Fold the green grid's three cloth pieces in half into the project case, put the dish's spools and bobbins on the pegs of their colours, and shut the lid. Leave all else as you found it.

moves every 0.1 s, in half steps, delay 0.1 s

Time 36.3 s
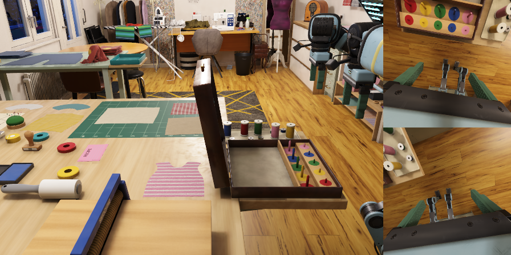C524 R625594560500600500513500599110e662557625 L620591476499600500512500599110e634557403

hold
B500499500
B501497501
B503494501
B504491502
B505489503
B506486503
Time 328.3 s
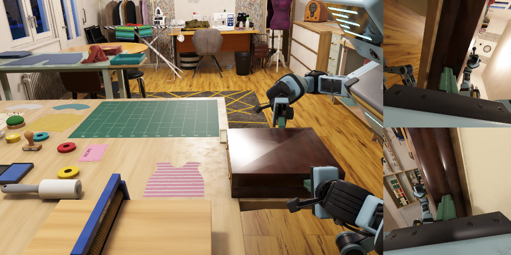C524 R579622504486541410506591541000e642606606 L575623427499541591499409541000e629599322

R503502494
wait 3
R503502494
L499500505
R503504494 L499502505
hold
hold
R503506494 L499504505
hold
hold
R504508495 L499506505
hold
hold
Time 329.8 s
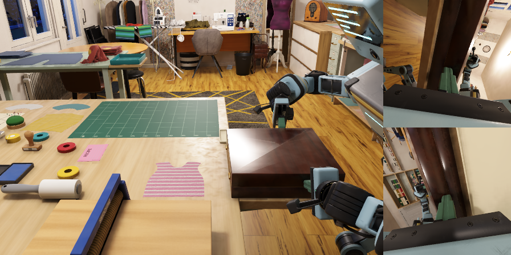C524 R579622504486540410506591540000e643606606 L575623427498540592499408540000e629599322

R503506494
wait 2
R503504498 L497504499
R503502505 L499502494
R503500514 L498500485
R502494524 L498494476
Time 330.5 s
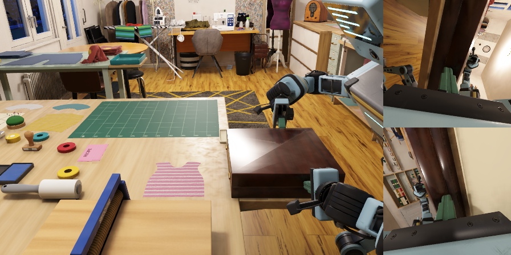C524 R579622505487541410506591540000e643606606 L575623426499540591499409540000e630599322

R502488531 L497488470497500499500
R500484532504498500500 L496484468496500500500
R496478525511498499500 L495478475491500500500
R494472517513498499500 L495474482487502501500
R495470515515496498500 L492470486484502500500
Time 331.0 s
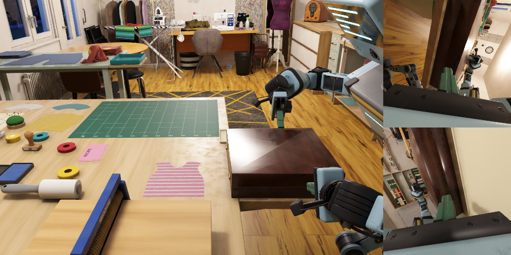C524 R579617512488545412506589545000e647603607 L574619419498545589499411545000e634597320

R495470515517496497500 L493470488484502500500
R494470513517496497500 L494470490484502500500
R493470511515496498540 L494470490484502500540
R492472509515498498540 L492472491484504500540
R493474508515498498540 L493472492484504500540
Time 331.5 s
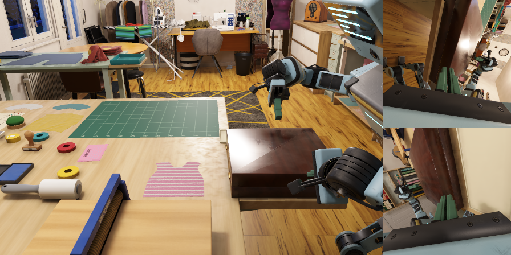C524 R578609515492558419506581558011e640601606 L572610416500558581500419558012e629595321

R495474507518498499540 L494472494484502500540
R494474506518498499540 L494474494484502500540
R494476506515498498534 L493474495484504500532
R492476507515498498500 L493474495485504502500
R492476507516496500500 L494474497485502502500
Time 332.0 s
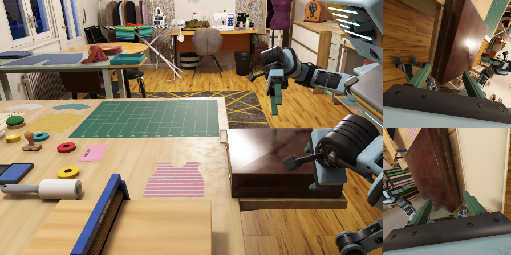C524 R576601518495571430506570571081e630597602 L569602414502571570502430571080e620592325

R492476507516496500500 L494474494482502501500e473478513
R494478506513498499500e474478487 L494476494484502500500
R496480505511498499500e480476489 L495480496488502500500
R497486502509498500500 L496486498493502499500
R498492501506500499500 L497492499494502501500
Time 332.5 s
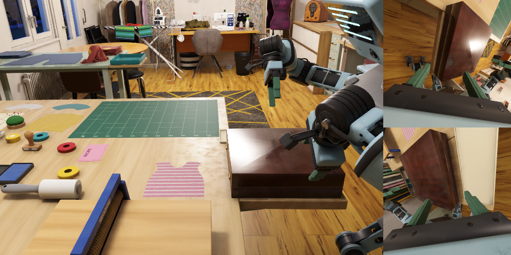C524 R575596519497579439504561579081e623592599 L568596413503579561504439579080e614587329

hold
L500498500
hold
hold
hold
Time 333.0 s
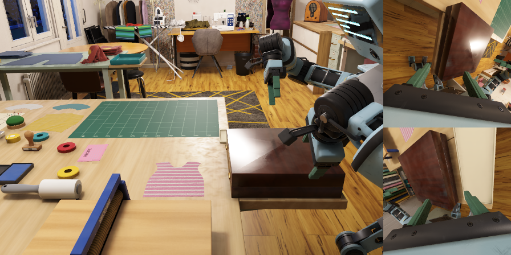C524 R575595519497580440504560580081e623592598 L568596412503580560504440580080e613587329

hold
hold
hold
hold
hold
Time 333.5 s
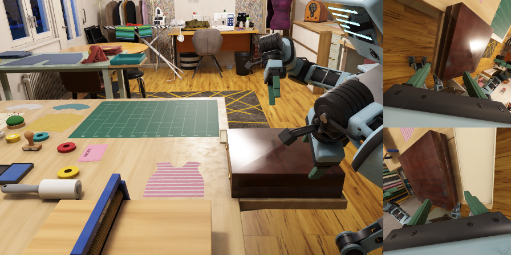C524 R575595519497580440504560580081e623592598 L568596412503580560504440580080e613587329

done
